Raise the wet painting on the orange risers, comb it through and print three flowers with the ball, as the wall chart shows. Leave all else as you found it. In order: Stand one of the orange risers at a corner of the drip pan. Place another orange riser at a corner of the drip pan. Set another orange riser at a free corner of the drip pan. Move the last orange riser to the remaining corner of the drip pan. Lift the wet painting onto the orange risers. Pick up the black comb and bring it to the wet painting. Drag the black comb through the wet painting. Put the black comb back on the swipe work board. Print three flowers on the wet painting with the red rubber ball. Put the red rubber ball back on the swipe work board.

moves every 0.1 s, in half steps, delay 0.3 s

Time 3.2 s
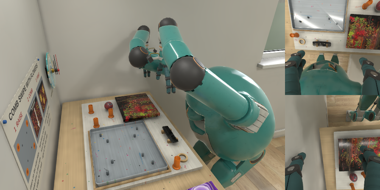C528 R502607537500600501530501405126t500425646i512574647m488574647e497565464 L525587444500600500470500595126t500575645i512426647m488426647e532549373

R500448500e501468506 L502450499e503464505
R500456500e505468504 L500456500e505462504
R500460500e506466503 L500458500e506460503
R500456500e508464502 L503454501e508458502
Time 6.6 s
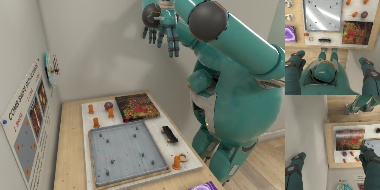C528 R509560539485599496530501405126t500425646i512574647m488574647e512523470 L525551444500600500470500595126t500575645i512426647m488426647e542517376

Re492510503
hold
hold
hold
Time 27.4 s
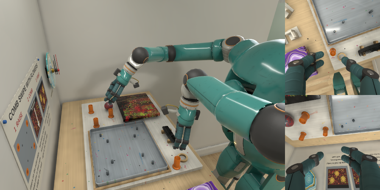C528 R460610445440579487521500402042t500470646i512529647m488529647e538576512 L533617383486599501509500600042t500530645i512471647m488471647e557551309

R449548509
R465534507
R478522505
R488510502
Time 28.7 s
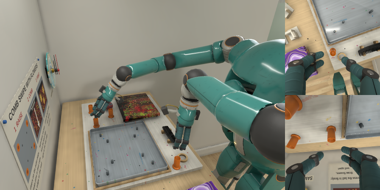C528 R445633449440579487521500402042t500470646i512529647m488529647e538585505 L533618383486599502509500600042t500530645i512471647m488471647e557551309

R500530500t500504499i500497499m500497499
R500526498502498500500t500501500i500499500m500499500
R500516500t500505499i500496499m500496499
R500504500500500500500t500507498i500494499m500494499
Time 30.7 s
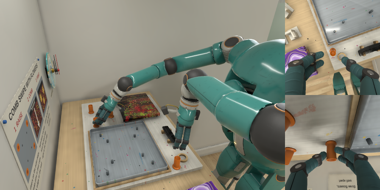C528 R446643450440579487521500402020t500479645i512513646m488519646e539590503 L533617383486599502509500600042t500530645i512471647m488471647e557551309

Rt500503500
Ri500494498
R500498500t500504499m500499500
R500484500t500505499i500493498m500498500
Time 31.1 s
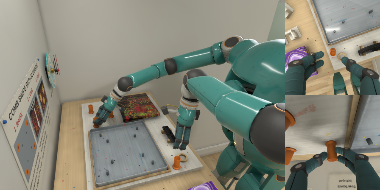C528 R446643450440579487521500402019t500480644i512513647m488518646e539590503 L533617383486599502509500600042t500530645i512471647m488471647e557551309

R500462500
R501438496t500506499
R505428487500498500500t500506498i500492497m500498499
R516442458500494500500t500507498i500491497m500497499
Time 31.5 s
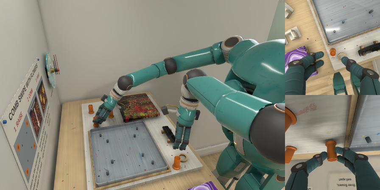C528 R446639450440579487521500402018t500480645i512513647m488517646e539588504 L533618383486599502509500600042t500530645i512471647m488471647e557551309

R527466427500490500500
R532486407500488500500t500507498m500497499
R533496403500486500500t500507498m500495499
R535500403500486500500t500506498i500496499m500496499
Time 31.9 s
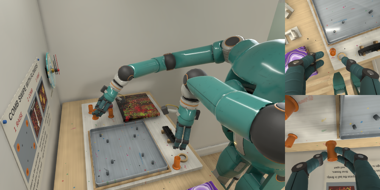C528 R449627441440579484526500403015t500481645i512511646m488516646e537584502 L533617383486599501509500600042t500530645i512471647m488471647e557551309

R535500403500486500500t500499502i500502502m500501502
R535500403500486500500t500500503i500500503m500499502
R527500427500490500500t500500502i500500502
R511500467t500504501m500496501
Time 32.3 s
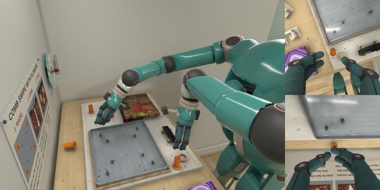C528 R456626419442579478536500407002t500489643i512504645m488512645e534585492 L533617383486599501509500600042t500530645i512471647m488471647e557551309

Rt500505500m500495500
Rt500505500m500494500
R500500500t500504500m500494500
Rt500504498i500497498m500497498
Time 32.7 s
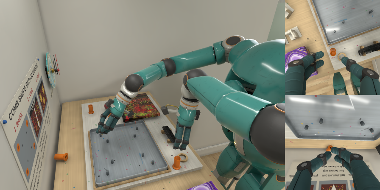C528 R460626409443579476540501408000t500491646i512504647m488510647e533585486 L533617383486599501509500600042t500530645i512471647m488471647e557551309

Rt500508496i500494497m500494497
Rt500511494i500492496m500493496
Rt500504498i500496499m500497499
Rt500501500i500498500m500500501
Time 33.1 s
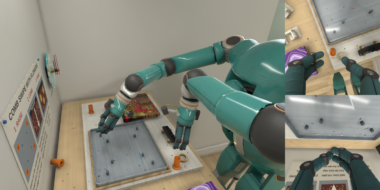C528 R460626409443579476540500408000t500495645i512503646m488505646e533585486 L533617382486599502509500600042t500530645i512471647m488471647e557551309

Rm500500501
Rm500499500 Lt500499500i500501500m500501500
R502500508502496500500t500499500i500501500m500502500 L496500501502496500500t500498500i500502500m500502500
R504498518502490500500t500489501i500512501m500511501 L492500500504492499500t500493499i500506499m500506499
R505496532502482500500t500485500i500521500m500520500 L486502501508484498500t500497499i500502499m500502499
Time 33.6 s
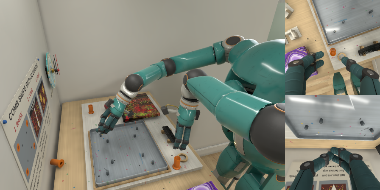C528 R460626409443579476540500408000t500495645i512503646m488505646e533585486 L533617382486599502509500600042t500530645i512472647m488471647e557551309

R508496547503474497500t500479500i500518500m500519500 L478502503512474498500t500493499i500506499m500506499
R510496557505468497500i500515500m500514500 L470502502518464496500t500501501i500499501m500499501
R511494563507464496500 L464504502522458495500t500502501i500498501m500498501
R512492565507462496500i500505500 L457506501523452495500
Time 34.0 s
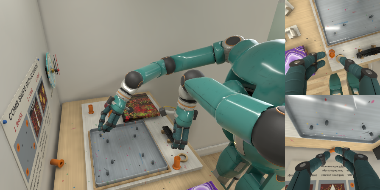C528 R461625416447580470552502414023t500480645i512519647m488520647e534584494 L530618383487599506496494600032t500525645i512476646m488476646e558552308

R510492565505462497500 L455506501525446495500
R510494565505462497500 L453506502527444494500
R510494565507462496500 L453504502527444494500
R510494565507462496500 L453506502525444495500
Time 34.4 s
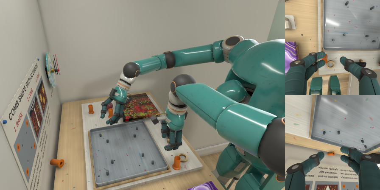C528 R464624430459582460574504432039t500471645i512527647m488527647e538581508 L521619384487597518461478589035t500527646i512474647m488474647e560556305

R512494565507462496500 L454506504526444497500e507514492
R511494561505464497500 L454506504528444496500
R510494555505466497500 L453506502527446494500
R507496543505472497500 L453506502527446494500
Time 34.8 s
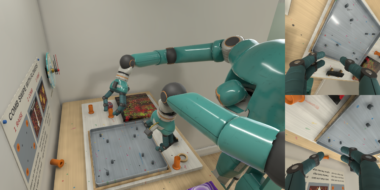C528 R467622444474585454590504456039t500471645i512528647m488527647e541578516 L511620384480593531427465558036t500527646i512474647m488474647e562561304

R504498528503482497500 L454506504525444495500
R501498516502490500500 L456506503525444495500
L456506503527444494500
L454506504527444494500
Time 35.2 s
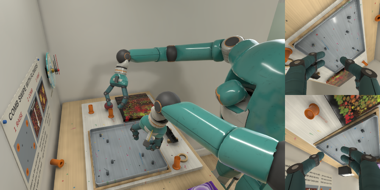C528 R469621453485586452597503475039t500471645i512528647m488527647e542577518 L501621385471588538410461521036t500527646i512474647m488474647e563564303

L454506504525444495500
L454504506525444495500
L454506506527444494500
L454506506528444496500e490528521
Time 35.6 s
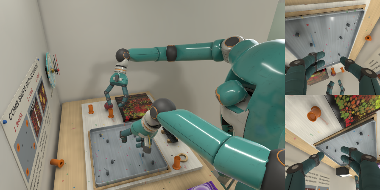C528 R469621454486586452597503478039t500471645i512528647m488527647e542576519 L489622386456581539411467468036t500527646i512474647m488474647e562571305

L456506503527442494500
L458504505525446495500
L460506506523450495500
L464506506520456496500
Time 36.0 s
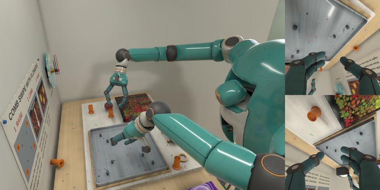C528 R469621454486586452597503478039t500471645i512528647m488527647e542576519 L480623387444575535429479432036t500527646i512474647m488474647e560576308

L470504504518466496500
L480502502512476498500
L488502501508482498500
L492500500
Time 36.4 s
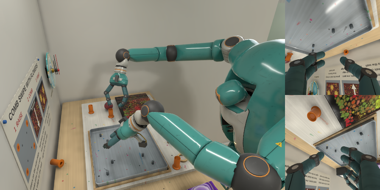C528 R469621454486587452597503478039t500471645i512528647m488527647e542576519 L471625388436573525460496408036t500527646i512474647m488474647e557584317

hold
hold
L502500502500500500500
hold
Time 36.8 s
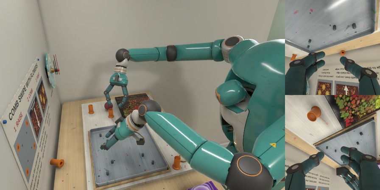C528 R469621454486586452597503478039t500471645i512528647m488527647e542576519 L469625388435572522468500405036t500527646i512474647m488474647e556586319

L500500500
R500498500 L498496500
R500496500 L500496500500500502500
Re493506508 L500496500e492504491
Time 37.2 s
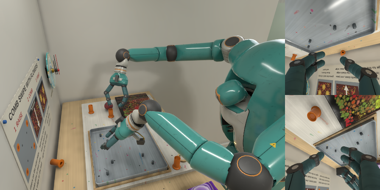C528 R469621454486586452597503478039t500471645i512528647m488527647e542576519 L469625388435572522468500405036t500527646i512474647m488474647e556586319

Re490512512 Le485510489
Re489518515 Le483518489
R498488500e489514515 Le481516490
Re487520515 Le481522490
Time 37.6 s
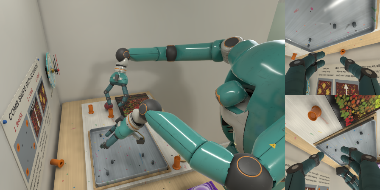C528 R470622454487587452597503477039t500471645i512528647m488527647e541578520 L469626388435572522468500405036t500527646i512474647m488474647e555587318

Re487524515 Le479526488
Re486524513 Le478528490
Re486528511 Le478530492
Re486528509 Le478530494
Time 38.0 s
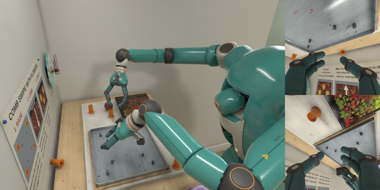C528 R469621454486587452597503478039t500471645i512528647m488527647e538582523 L469625388434572523468500405036t500527646i512474647m488474647e551592315

R500496500e487528507 L500496500e479530496
R502498500e487530505 Le481528498
Re488528502 Le481526498
Re488528501 L500500500e482526500
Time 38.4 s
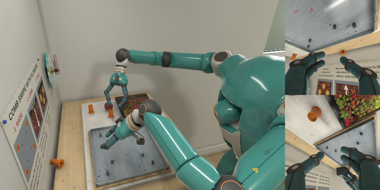C528 R469621454486587452597503478039t500471645i512528647m488527647e536587525 L469624388434572522468500405036t500527646i512474647m488474647e547598314

Re487528499 Le484528501
R500500500e489526498 Le484524501
Re489526498 L500500498e484522501
Re489524496 Le486522503
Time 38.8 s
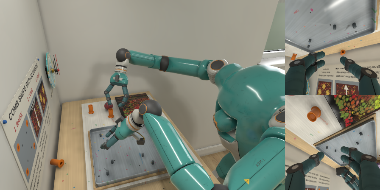C528 R469620454486587452597503478039t500471645i512528647m488527647e533595525 L469624388434572523468500405036t500527646i512474647m488474647e542606313

R500500500e491520496 L500500500e489518504
Re493518497 Le491514504
R500504500e493516497 L500502500e493514504
Re495512497 L500504500500500498500e493512504
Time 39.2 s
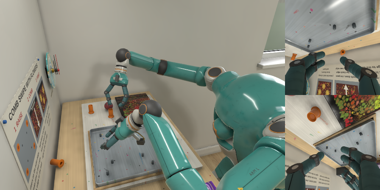C528 R469620454486587452597504478039t500471645i512528647m488527647e530600525 L469624388434572522468500405036t500527646i512474647m488474647e539610314

Le495508503
R500502500
hold
hold
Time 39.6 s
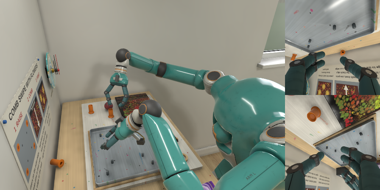C528 R469621454486587452597503478039t500471645i512528647m488527647e529603524 L469624388434572522468500405036t500527646i512474647m488474647e538613314

hold
L484508499
L463514500
L439522501
L422526498
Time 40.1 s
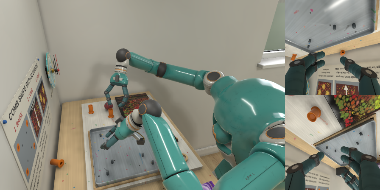C528 R470621454486587452597503478039t500471645i512528647m488527647e529603524 L467625388434572522468500405036t500527646i512474647m488474647e537613315

L414528498
L412530498
L410530499500498502500
L410530499
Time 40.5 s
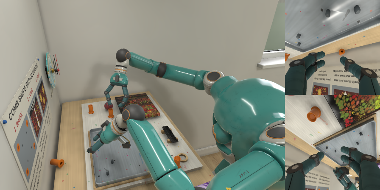C528 R469621454486587452597503478039t500471645i512528647m488527647e529603524 L452630388435573522468500405036t500527646i512474647m488474647e534615321

L412528498
L418526499
L436518499
L459512499
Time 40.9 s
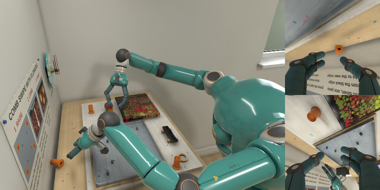C528 R469621454486587452597503478039t500471645i512528647m488527647e529603524 L432637388435573522468500405036t500527646i512474647m488474647e529615334

L481506498
hold
hold
L490512502
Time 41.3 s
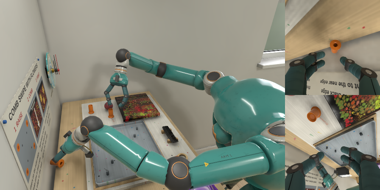C528 R469621454486587452597503478039t500471645i512528647m488527647e529603524 L422640387435572522468500405036t500527646i512474647m488474647e526612343

L482522504
L482526504
L488526501
L492524500
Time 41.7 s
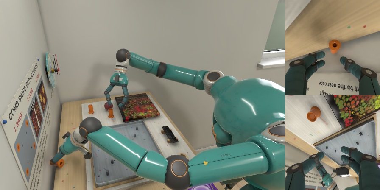C528 R469621454486587452597503478039t500471645i512528647m488527647e529603524 L420643388434572522468500405036t500527646i512474647m488474647e526612345

L496524499
L498520500
L500516498
hold
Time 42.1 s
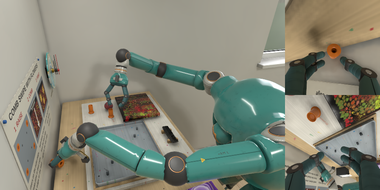C528 R469621454486587452597503478039t500471645i512528647m488527647e529603524 L418647388434572522468500405036t500527646i512474647m488474647e526613348

L500502500
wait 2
Lt500495500i500505500m500506500
hold
Lt500495500i500506500m500506500
Lt500495500i500506500m500506500
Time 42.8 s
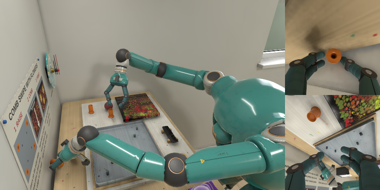C528 R469621454486587452597503478039t500471645i512528647m488527647e529603524 L418650388434572522468500405035t500527646i512474647m488474647e526615348

Lt500495500i500506500m500506500
Lt500495500i500506500m500506500
Lt500499500i500503500m500506500
L498502498i500501500m500506500
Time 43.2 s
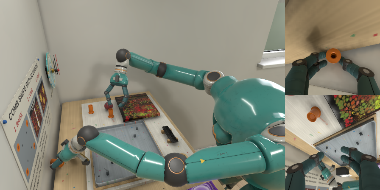C528 R470621454486587452597503478039t500471645i512528647m488527647e529603524 L418650388434572522468500405022t500520646i512480647m488482647e526615348

Li500501499m500506499
Lt500496499i500504499m500502499
Lt500491497i500507498m500503498
Lt500487495i500510497m500506497
